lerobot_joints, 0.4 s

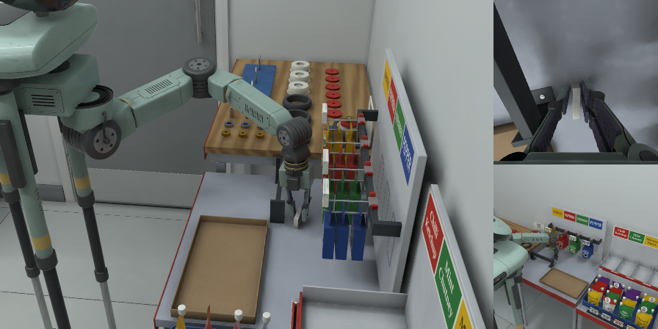R joints -57 99 97 101 87 78 -123, 761 60 31, 10 0 -100, 98 -20 10, 22. Torso joints 614. Base. Camera 767 -1146 918, -11 85 -52, 99 12 0
{"j1.pos": -56.5, "j2.pos": 98.6, "j3.pos": 96.7, "j4.pos": 100.7, "j5.pos": 86.8, "j6.pos": 77.8, "j7.pos": -122.5, "grip.pos": 18, "t1.pos": 614.1, "forward.pos": 0.0, "left.pos": 0.0, "turn_left.pos": 0.0}

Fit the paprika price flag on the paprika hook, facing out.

{"j1.pos": -56.4, "j2.pos": 98.5, "j3.pos": 96.7, "j4.pos": 100.5, "j5.pos": 86.8, "j6.pos": 77.8, "j7.pos": -122.1, "grip.pos": 8, "t1.pos": 614.1, "forward.pos": -0.2, "left.pos": -0.1, "turn_left.pos": 0.0}
